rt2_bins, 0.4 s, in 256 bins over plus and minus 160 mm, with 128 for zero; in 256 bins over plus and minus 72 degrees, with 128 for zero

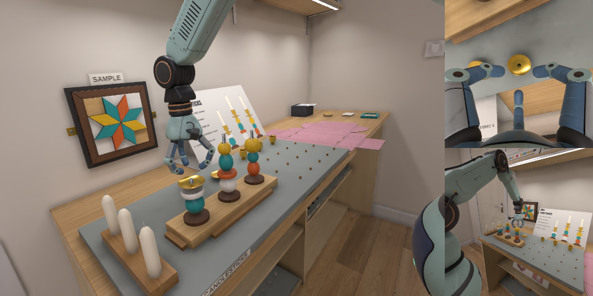R 546 100 879, -1 0 -100, 77 64 -1, 51, tips 0 -34 135, 29 17 134, -29 16 134. Base. Camera 87 421 1109, 68 -67 -31, -72 -69 -9

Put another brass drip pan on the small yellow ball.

0 129 129 104 128 128 128 165 128 127 127 129 129 128 127 129 128 128 128 128
